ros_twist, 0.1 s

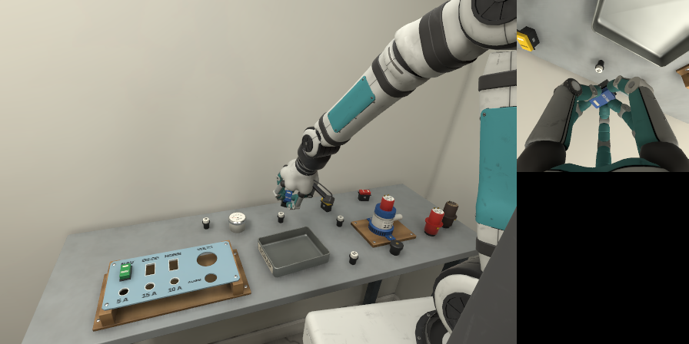R 570 140 139, 48 13 -87, 21 94 25, 18, tips 0 -17 144, 24 -8 147, 8 15 144, -8 16 145, -25 -9 147. Base. Camera -136 349 590, 88 -15 -46, -15 -99 2

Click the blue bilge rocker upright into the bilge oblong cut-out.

twist: {linear: {x: -0.102, y: 0.244, z: 0.009}, angular: {x: 0.12, y: 0.03, z: 0.28}}
gripper: {position: 0.004}
thumb: {thumb_x: 0.000, thumb_y: 0.000, thumb_z: 0.000}
index: {index_x: 0.000, index_y: 0.000, index_z: 0.000}
middle: {middle_x: 0.010, middle_y: -0.005, middle_z: 0.000}
ring: {ring_x: -0.010, ring_y: -0.005, ring_z: 0.005}
little: {little_x: 0.000, little_y: 0.009, little_z: -0.005}
cmd_vel: {linear: {x: 0.000, y: 0.000}, angular: {z: 0.00}}
